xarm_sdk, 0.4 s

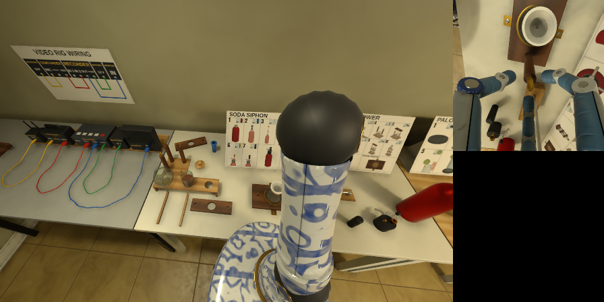R 382 -103 999, 2 1 -100, 95 -30 1, 42, tips 0 -29 146, 25 14 146, -25 15 146. Base. Camera 16 158 1602, 63 6 -77, 10 -100 0
arm.set_servo_cartesian([382.2, -103.4, 999.1, 179.3, -1.0, 72.5])
arm.set_gripper_position(249)
arm.move_thumb(0.0, -28.6, 146.2)
arm.move_index(25.2, 14.3, 146.1)
arm.move_middle(-24.8, 14.6, 146.3)
base.move(0.0, 0.0, 0.0)

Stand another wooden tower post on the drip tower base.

arm.set_servo_cartesian([398.7, -51.6, 1039.3, 179.3, -1.6, 73.8])
arm.set_gripper_position(250)
arm.move_thumb(0.0, -28.3, 146.2)
arm.move_index(25.7, 14.5, 146.1)
arm.move_middle(-24.9, 14.7, 146.2)
base.move(0.3, 0.0, 0.0)
